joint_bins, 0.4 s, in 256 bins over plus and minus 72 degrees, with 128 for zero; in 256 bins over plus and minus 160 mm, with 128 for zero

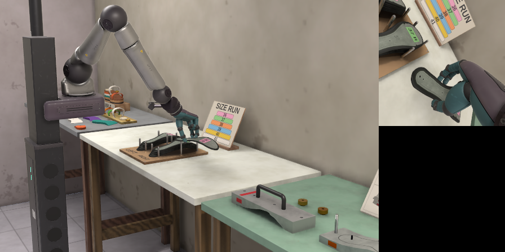R joints 79 53 35 113 -81 -10 -4, 435 -282 114, 14 -22 -96, 94 35 6, 42, tips 14 16 124, 24 72 125, 6 75 125, -10 42 56, -22 41 51. Torso joints 781. Base. Camera -618 -2057 601, 50 84 -21, 86 -51 0

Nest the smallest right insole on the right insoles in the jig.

112 121 112 127 91 105 151 73 128 128 128 128 128 128 128 128 128 128 128 128 128 128 128 128 128 128 128
